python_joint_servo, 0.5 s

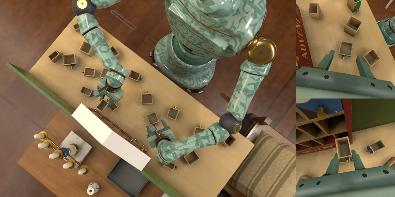R joints 103 34 -104 104 75 -80 104, 608 -139 118, 57 1 -82, 0 -100 -1, 35. L joints 72 24 -54 68 130 -118 -43, 554 111 82, -28 -48 -83, -87 50 0, 65. Torso joints 256. Base. Camera 569 84 1335, -8 -6 -100, -62 79 0
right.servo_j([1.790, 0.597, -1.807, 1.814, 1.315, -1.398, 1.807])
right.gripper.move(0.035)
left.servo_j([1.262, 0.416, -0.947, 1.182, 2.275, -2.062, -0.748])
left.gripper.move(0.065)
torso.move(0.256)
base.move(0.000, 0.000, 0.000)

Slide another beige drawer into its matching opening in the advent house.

right.servo_j([1.779, 0.558, -1.786, 1.683, 1.358, -1.356, 1.693])
right.gripper.move(0.025)
left.servo_j([1.191, 0.382, -0.934, 1.142, 2.185, -2.000, -0.830])
